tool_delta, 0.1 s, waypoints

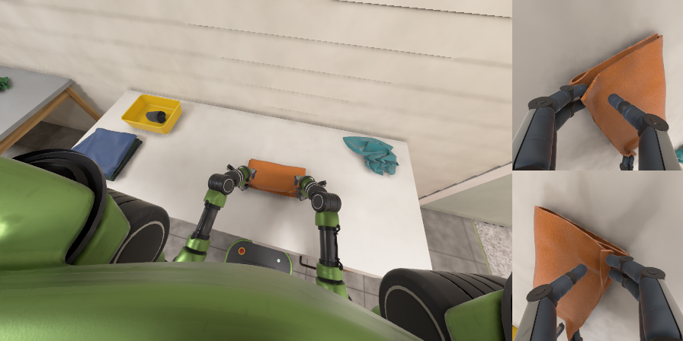R 201 765 320, -10 95 31, 28 32 -90, 28, tips 0 -24 145, 12 20 146, -12 23 146. L -34 766 361, 22 95 24, 65 -32 69, 29, tips 0 24 145, 12 -22 147, -12 -22 146. Base. Camera 1611, 0 88 48, 100 0 0

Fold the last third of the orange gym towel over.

R497518496488500500504t500500500i500505501m500500500 L497482495512500500502t500501500i500498500m500499500 B500500500
